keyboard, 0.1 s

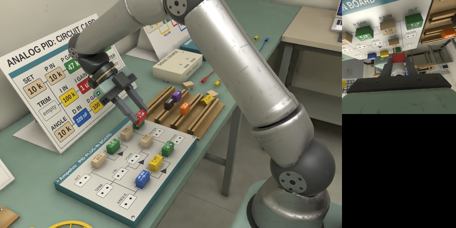R -87 491 699, 63 70 -32, 54 -10 84, 36. Camera 587, 0 58 82, 100 0 0

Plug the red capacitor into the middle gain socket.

> a5 f11 s20 k3 q1 l3 x35
